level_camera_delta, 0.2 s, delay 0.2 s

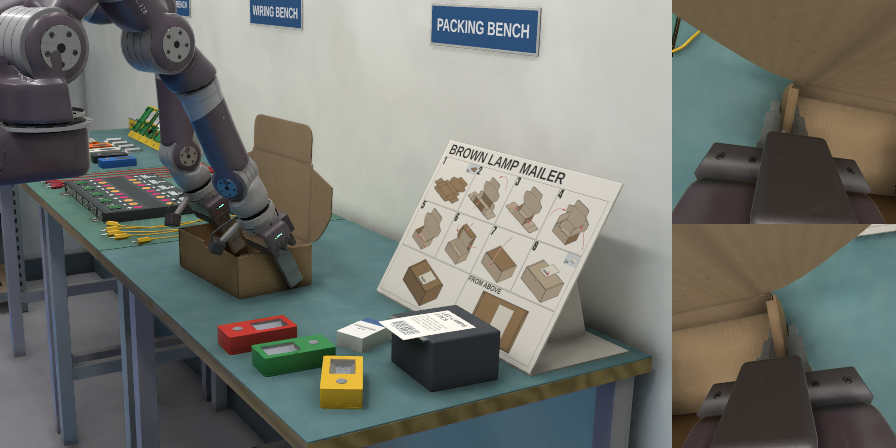R -80 522 1634, 40 88 27, 56 0 -83, 14. L -202 517 1831, 41 87 29, 57 0 -82, 13. Base. Camera 546, 0 25 97, 100 0 0

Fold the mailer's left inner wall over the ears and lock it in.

R499509499501500498499 L498519502499499501499 B500500500
